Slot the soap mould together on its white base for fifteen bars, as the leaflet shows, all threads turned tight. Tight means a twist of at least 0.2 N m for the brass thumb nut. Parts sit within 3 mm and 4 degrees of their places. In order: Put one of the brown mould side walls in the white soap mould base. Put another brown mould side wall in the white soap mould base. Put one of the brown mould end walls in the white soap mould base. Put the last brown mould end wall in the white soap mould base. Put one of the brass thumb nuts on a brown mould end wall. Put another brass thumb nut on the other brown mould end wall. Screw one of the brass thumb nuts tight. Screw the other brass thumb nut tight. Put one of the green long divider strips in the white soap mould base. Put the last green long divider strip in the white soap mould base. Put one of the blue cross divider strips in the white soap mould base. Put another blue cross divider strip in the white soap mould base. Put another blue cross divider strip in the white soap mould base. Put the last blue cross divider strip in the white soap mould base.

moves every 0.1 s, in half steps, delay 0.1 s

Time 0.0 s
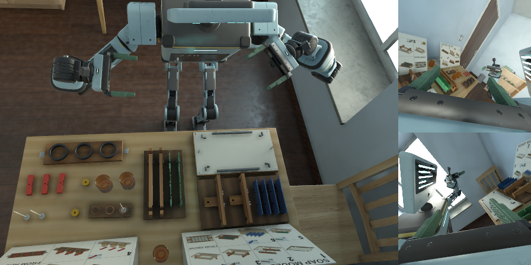C562 R470696397600507501498540408110e404758436 L569683399421507439440472575110e665732452

hold
R500494500e496492504 L500494500
R500482503e488474510 L500482503e493494490
R500466503e482456516 L500468503e488486486
R499454501e484444515 L499454501e487472485
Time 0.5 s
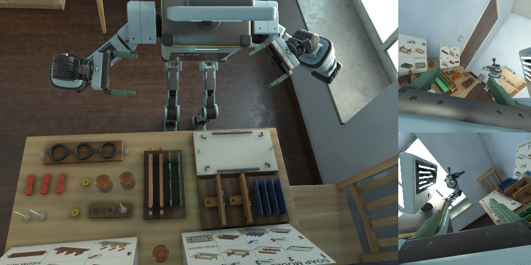C562 R470693398600507501498540408110e403756437 L569680400421507439440472575110e664731451

R499444501497500500500e485436510 L499444501499500499500e487460485
R500448500e489440509 L500446500e490460490
R501454501e492446509 L501452501e493462496
R501460501e493452510 L501460501e496466502
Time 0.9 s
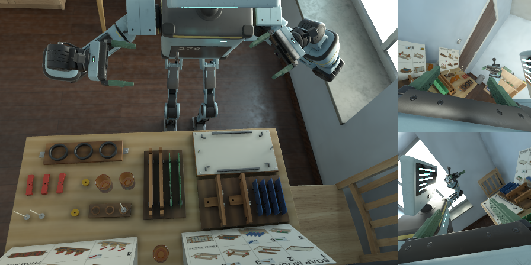C562 R470682398600507501498539408110e400742440 L569668400421507439440472575110e662723448

R500460500e495452509 L500462500e494468503
R499458499e495450509 L499458499e493464502
R500460497e495450512 L500460497e493466502
R501470499503500500500e496456516 L500470497e495472509
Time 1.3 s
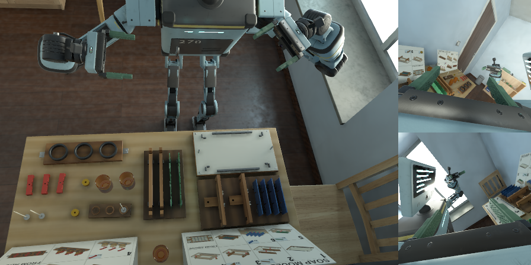C562 R470672398600507501498539408110e399731442 L569659400421507439440472575110e660715448

R501486499e495468517 L501486496501500501500e496486513
R500500497e496486510 L500500497e497500506
Re499498501 L500504497
hold
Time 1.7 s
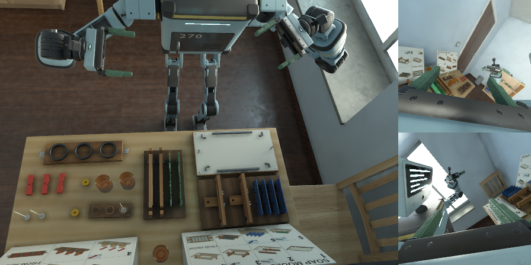C562 R470670397600507501498540408110e398725445 L569657399421507439440471575110e659712450

hold
hold
B504499500
B516496501
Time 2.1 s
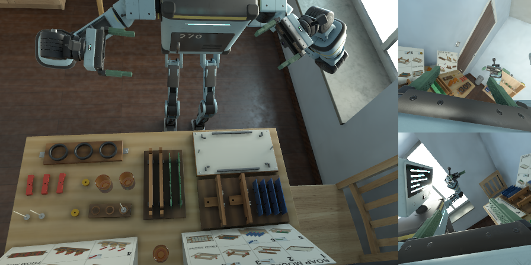C562 R470670398600507501498540408110e398725445 L569657399421507439440472575110e659712449

B531491502
B543488502
B548487502
B545488502
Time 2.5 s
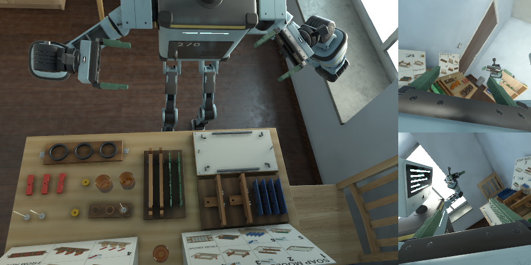C562 R467670382600507501498540408110e396725432 L566657385421507439440472574110e657712438

B534491502
B518495501
R502496510
hold
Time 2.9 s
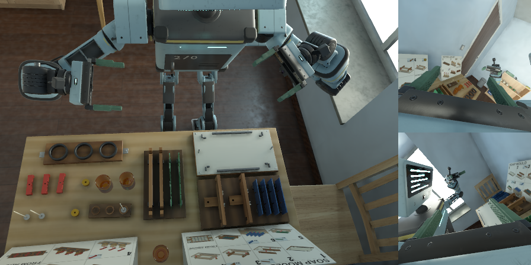C562 R466670368600507502499540409110e394725416 L565657371421508439439471574110e655712423

hold
hold
hold
hold
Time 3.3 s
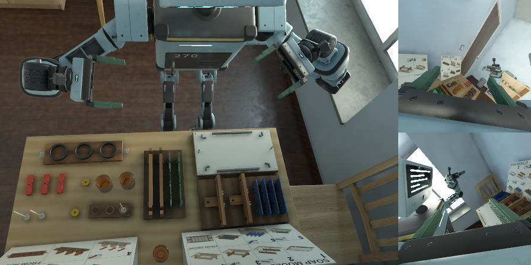C562 R466670370600507502499540408110e394725416 L565657373421507439439472574110e655712424

hold
hold
hold
R501502496500500500460 L501502496501500499460
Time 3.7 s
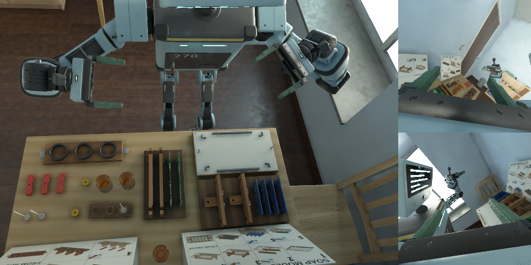C562 R466670370600507502499540408110e394725416 L565657373421507439439472574110e655712424

R512516484503506506460 L508516483506496497460
R526532466505512513460 L519532465510492493460
R538548448508518518460 L531550446517486488500
R546560436509522522460 L539562435522482485500
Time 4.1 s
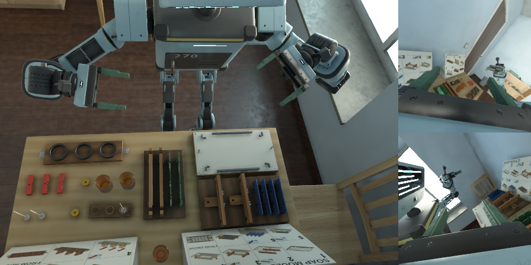C562 R470675365599514496491542410072e393724416 L567662367424514436435470570110e655712424

R547568435511526524460 L541570432522482482500
R547572437511528524460 L546576433522480482460
R544572440509526525460 L549578436523480484460
R542572443509526525462 L549582439523480484462
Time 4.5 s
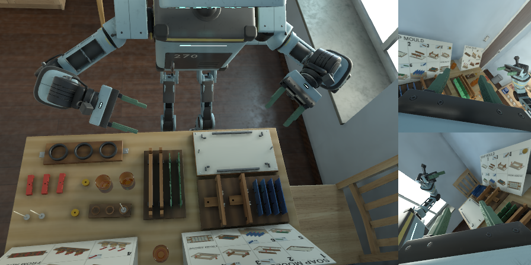C562 R480690351593532480467545417059e394721413 L577678353437534430423468555059e656712425

R540574448511528524500 L550584443523480481500
R538574456511528524500e524504471 L550584449523482481500
R534572463509528525500 L551584454523482484500
R531572466511526526500 L551588457523480484500
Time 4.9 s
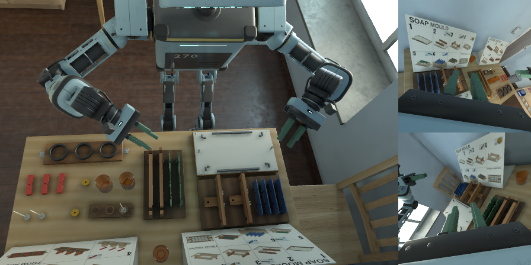C562 R488706340580550466443543430028e398720407 L588696340453554431412471538028e655713425

R527570473511526526500 L552590461522480482500
R523570481509528525500 L554590465523480481500
R519566488509526525500 L554590471525480482500
R517562494511526524500 L554590474523480484500
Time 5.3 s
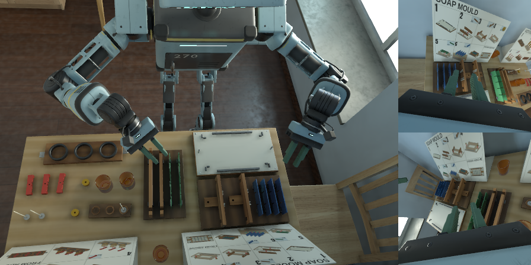C562 R494722335561567457423535446028e404721400 L599716332471571436404479520028e654715423

R513560501511526524500 L553592478523480484500
R509560508512526525500 L553592484523480481500
R505556513511526526500 L552590491523480481500
R502552518509526525500 L548584495523482484500
